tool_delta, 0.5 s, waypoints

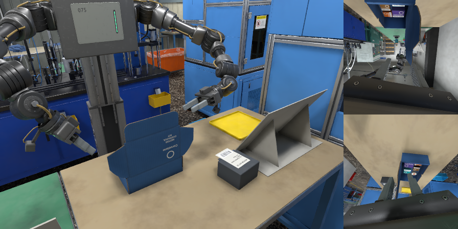R -280 395 599, 51 83 22, -68 23 69, 36. L 58 376 844, -82 23 -53, 49 -22 -84, 51. Base. Camera 633, -2 43 90, 100 4 0

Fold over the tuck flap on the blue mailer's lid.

R495490533496484536500 L494545540501477474500 B500500500
